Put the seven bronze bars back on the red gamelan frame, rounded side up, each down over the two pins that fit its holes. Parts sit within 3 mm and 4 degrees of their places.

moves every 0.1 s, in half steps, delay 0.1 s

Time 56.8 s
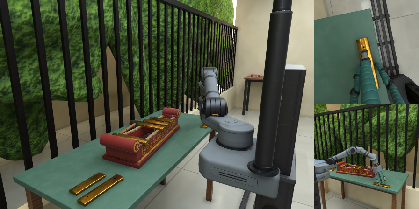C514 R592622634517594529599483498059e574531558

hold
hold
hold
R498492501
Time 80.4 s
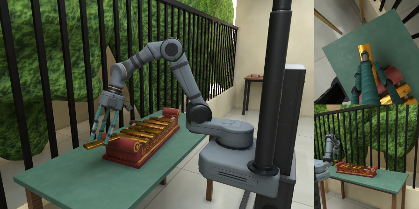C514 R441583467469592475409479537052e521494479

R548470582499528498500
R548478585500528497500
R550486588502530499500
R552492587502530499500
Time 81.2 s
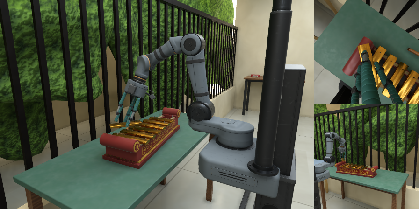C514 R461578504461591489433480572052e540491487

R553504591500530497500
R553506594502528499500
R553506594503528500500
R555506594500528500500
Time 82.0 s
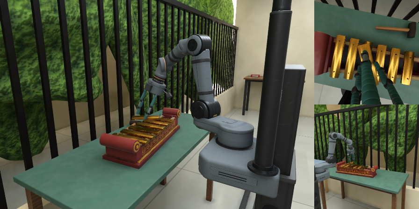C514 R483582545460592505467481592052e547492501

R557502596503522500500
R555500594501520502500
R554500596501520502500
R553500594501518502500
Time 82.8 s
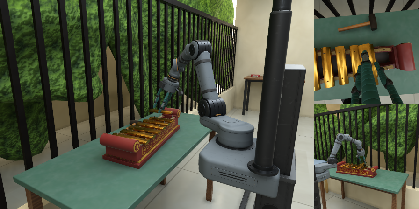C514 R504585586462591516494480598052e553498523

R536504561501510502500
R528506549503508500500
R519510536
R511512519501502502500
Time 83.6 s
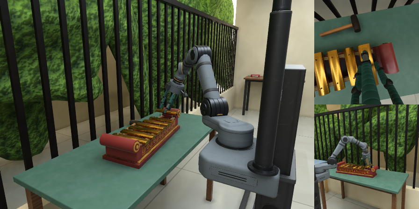C514 R512590600462590520501479598052e555502532

R502496499
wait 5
R500494497
hold
hold
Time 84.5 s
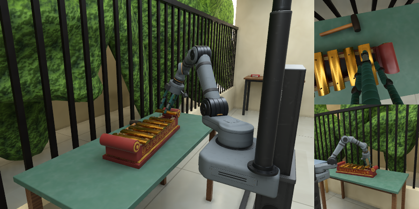C514 R512590600462591520501479598052e555502532

hold
R498500501
R495506504
R495512504
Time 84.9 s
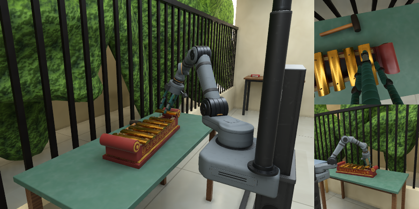C514 R511591600462591520501479598052e555503533

R500516500
R503520497
R503520497
R502522499
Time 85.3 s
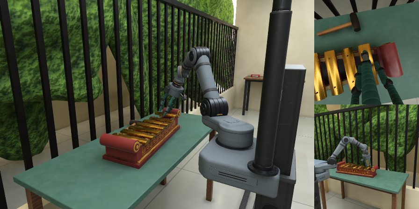C514 R511596601462590520501479598052e554504535

R502518499
R500508497
hold
R502498499
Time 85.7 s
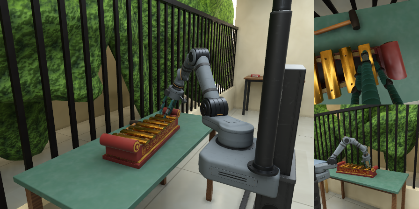C514 R511599601462591520501479598052e554505536

hold
R502500499502500499510
R502500499500500500508
hold
R500502500
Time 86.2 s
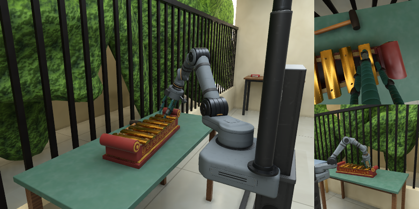C514 R511599600462590520501479598060e554505536

R500500500500500500505
R499490498
R500476500
R500460500
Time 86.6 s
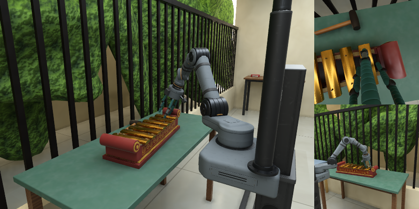C514 R511597601462590520501479598065e554504535

R500450497499500498540
R504444492500500497540
R507442484499500496540
R512442474498500494540
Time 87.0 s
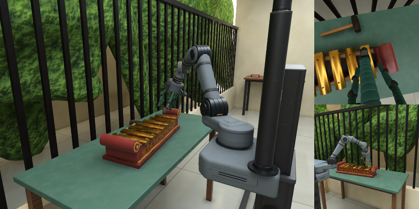C514 R512587599464591520501479598080e555502532

R514446470496500493540
R514452467497500490535
R513456468497500490500
R511464473496500493500
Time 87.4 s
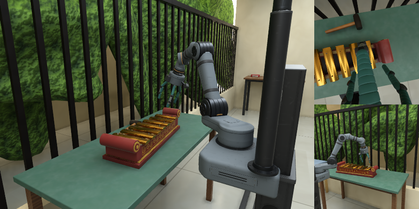C514 R515575593469593519500480598115e556498524

R509474477496500495500
R507486486497500497500
hold
hold
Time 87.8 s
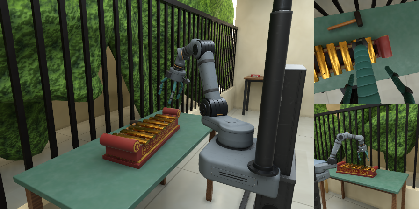C514 R517570589472594518500482598128e556496520

hold
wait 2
R498500501
hold
hold
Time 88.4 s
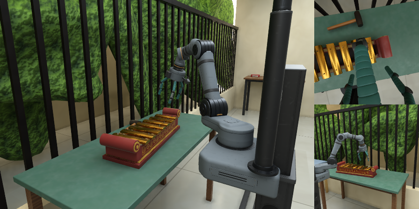C514 R517570589472595517499482598128e556496521

hold
hold
hold
hold
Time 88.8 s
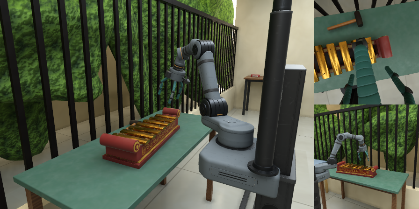C514 R517571589472595517499482598128e556496521

hold
hold
hold
hold
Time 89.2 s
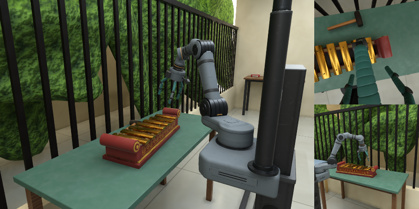C514 R517571589472595517499482598128e556496521

done
